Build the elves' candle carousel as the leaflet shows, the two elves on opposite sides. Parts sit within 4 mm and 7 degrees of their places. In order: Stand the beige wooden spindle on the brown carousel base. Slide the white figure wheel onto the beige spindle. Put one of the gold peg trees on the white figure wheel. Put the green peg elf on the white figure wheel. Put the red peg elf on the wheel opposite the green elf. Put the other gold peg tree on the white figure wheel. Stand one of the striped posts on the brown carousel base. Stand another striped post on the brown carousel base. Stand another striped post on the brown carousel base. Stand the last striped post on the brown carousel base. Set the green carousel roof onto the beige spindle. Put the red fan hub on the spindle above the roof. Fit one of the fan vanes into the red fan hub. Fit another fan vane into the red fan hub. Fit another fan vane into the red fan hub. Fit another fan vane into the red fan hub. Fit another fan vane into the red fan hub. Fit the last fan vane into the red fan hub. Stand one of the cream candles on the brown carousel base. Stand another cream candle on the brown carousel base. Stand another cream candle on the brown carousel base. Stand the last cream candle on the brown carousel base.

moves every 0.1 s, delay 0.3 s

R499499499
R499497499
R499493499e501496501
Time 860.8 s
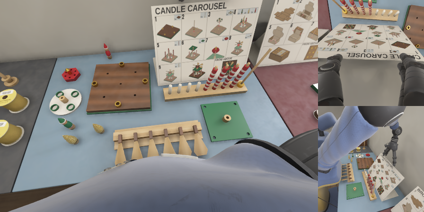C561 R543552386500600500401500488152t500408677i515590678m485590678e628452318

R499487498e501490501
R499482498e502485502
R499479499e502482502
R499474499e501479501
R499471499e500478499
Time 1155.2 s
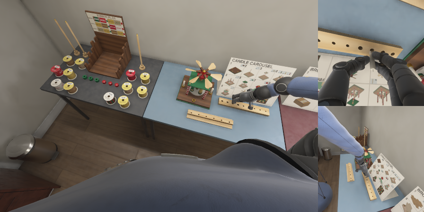C561 R645715378498593536401494509002t500486677i515511679m485510679e691559279

R483484493500502500500
R469482490500503500500
R456484489499503500500
R448488491499504500500e494503522
R446493494499505500500
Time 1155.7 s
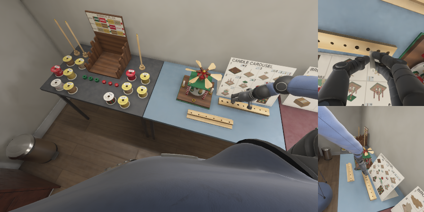C561 R639711377498593536401494511002t500486677i515511679m485510679e691558278

R445496498500506500500
R444499499499506500500
R445500500499506500500e479513547
R445500503500506500500e475513550
R444500506500506500500e470515553
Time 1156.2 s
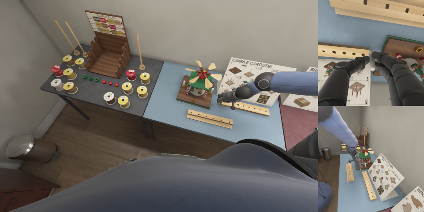C561 R612707373502593536402494520002t500486676i515511679m485510679e687561290

R445501508499506500500e468516553
R447500512499505500500e464515552
R451500514500504500500e463513547
R463502513500503500500e470510535
R475503511
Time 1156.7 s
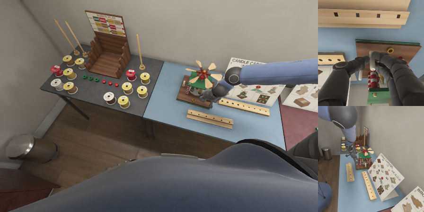C561 R583708377505594534405494531002t500486676i515511679m485510679e673569318

R488501505
hold
hold
R499502499
R498505500
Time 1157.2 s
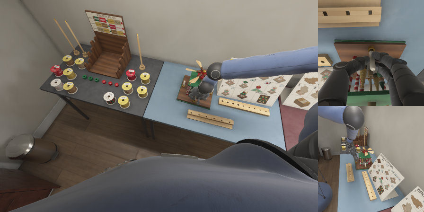C561 R569709382506594534406494534002t500486676i515511679m485510679e659574335

R498506500
R499505499
R500503498
hold
hold
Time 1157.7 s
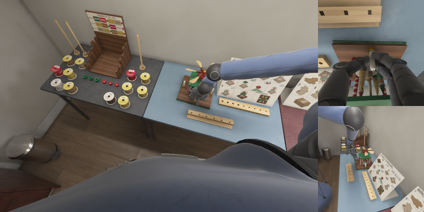C561 R569712383506594534406494534002t500486676i515511679m485510679e658575336

hold
R500500500
R501503501
R500505501
R500505500m500498499
